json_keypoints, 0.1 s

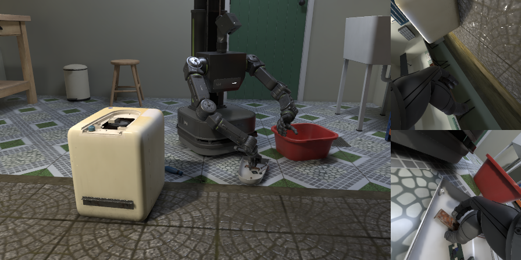R 418 -3 15, 0 0 -100, -49 87 0, 36, tips 13 15 105, 20 64 106, 5 63 105, -8 34 55, -18 33 50. L 729 -52 323, 95 -18 -26, 19 98 2, 45, tips 13 -11 105, 18 -68 106, 3 -68 105, -10 -69 102, -23 -70 91. Base. Camera 1706 -1056 779, -84 44 -31, 47 88 0
{"right": {"points": [418.2, -2.7, 135.1, 431.2, -27.2, 15.1, 404.2, 21.3, 15.2], "thumb": [13.3, 15.2, 104.6], "index": [20.3, 63.5, 105.6], "middle": [5.1, 63.3, 105.3], "ring": [-8.0, 34.0, 55.3], "little": [-18.2, 32.9, 49.8]}, "left": {"points": [615.6, -30.8, 353.9, 735.7, -20.6, 323.7, 723.3, -84.2, 322.3], "thumb": [12.8, -10.6, 104.8], "index": [17.9, -67.8, 105.6], "middle": [3.4, -68.2, 105.2], "ring": [-10.4, -68.5, 102.1], "little": [-23.2, -70.3, 91.3]}, "base": [0.0, 0.0, 0.000]}

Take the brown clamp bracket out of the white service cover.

{"right": {"points": [416.6, -2.6, 137.4, 430.3, -28.0, 17.6, 403.1, 20.8, 17.2], "thumb": [12.2, 15.3, 104.6], "index": [20.7, 62.7, 105.7], "middle": [5.6, 63.7, 105.3], "ring": [-8.0, 34.0, 55.5], "little": [-18.1, 32.9, 49.8]}, "left": {"points": [615.9, -30.8, 353.6, 736.0, -20.6, 323.3, 723.5, -84.3, 321.9], "middle": [3.5, -68.3, 105.0], "ring": [-10.9, -68.8, 102.1]}, "base": [0.0, 0.2, 0.001]}
